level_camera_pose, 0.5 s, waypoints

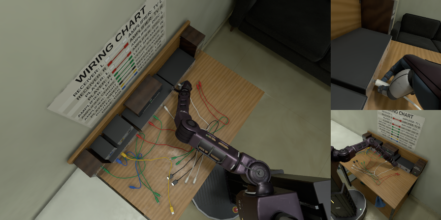R 89 1198 458, -36 87 33, 67 0 74, 1, tips 11 29 104, 13 49 106, 6 37 53, -8 36 47, -18 35 43. Base. Camera 1240, 0 97 24, 100 0 0
R522800364464587533567500574001t500500500i500500500m500500500r500500500l500500500 B500500500

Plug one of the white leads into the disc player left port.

R521800365463587533567500574000t509526488i506473486m500500501r500499501
